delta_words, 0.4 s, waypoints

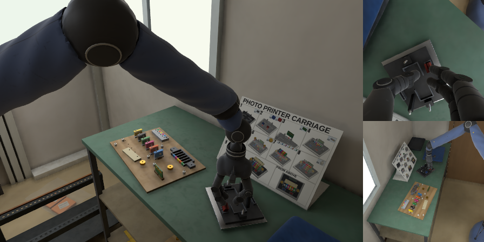R 162 669 695, -1 100 -1, -95 0 30, 17, tips 0 -20 177, 15 22 181, -15 18 178. Base. Camera 736, 0 47 88, 100 1 0

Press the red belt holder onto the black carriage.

R right 2 down 13 near 1 tipaway 0 close 15t500500500i500484493m500500500 B500500500
